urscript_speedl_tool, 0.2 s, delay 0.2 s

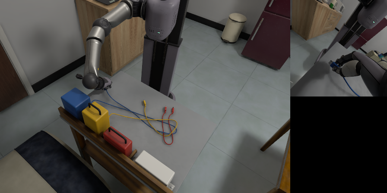R -170 754 741, -15 97 20, 63 -7 77, 3, tips 15 39 103, 20 55 107, 6 54 107, -8 34 55. Base. Camera 788, 5 73 68, 100 -7 0

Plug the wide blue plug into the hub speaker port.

speedl(in_tool([0.002, 0.000, -0.007, 0.00, 0.00, 0.00]), a=5)
rq_move(255)
set_thumb([0.000, 0.000, 0.000])
set_index([0.000, 0.000, 0.000])
set_middle([0.000, 0.000, 0.000])
set_ring([0.000, 0.000, 0.000])
set_base([0.000, 0.000, 0.00])
